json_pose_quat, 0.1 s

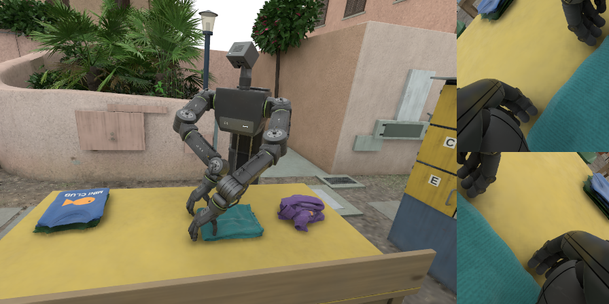R 524 47 800, -10 9 -99, 71 -69 -13, 51, tips 13 8 104, 18 71 106, 3 71 105, -10 72 102, -23 74 92. L 634 131 800, -6 12 -99, -44 89 13, 51, tips 13 -7 104, 18 -72 105, 3 -71 105, -11 -72 102, -24 -74 92. Base. Camera 1204 431 1329, -87 -36 -32, -40 91 7
{"right": {"position": [0.524, 0.047, 0.800], "rotation": [0.060, -0.918, -0.390, 0.029], "gripper": 0.051, "thumb": [0.013, 0.008, 0.104], "index": [0.018, 0.071, 0.106], "middle": [0.003, 0.071, 0.105], "ring": [-0.010, 0.072, 0.102], "little": [-0.023, 0.074, 0.092]}, "left": {"position": [0.634, 0.131, 0.800], "rotation": [0.016, 0.227, -0.972, -0.064], "gripper": 0.051, "thumb": [0.013, -0.007, 0.104], "index": [0.018, -0.072, 0.105], "middle": [0.003, -0.071, 0.105], "ring": [-0.011, -0.072, 0.102], "little": [-0.024, -0.074, 0.092]}, "base": [0.000, 0.000, 0.000]}

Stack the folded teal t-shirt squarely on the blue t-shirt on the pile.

{"right": {"position": [0.524, 0.048, 0.797], "gripper": 0.050, "middle": [0.004, 0.071, 0.105], "little": [-0.024, 0.074, 0.092]}, "left": {"position": [0.634, 0.130, 0.798], "index": [0.018, -0.071, 0.105]}}
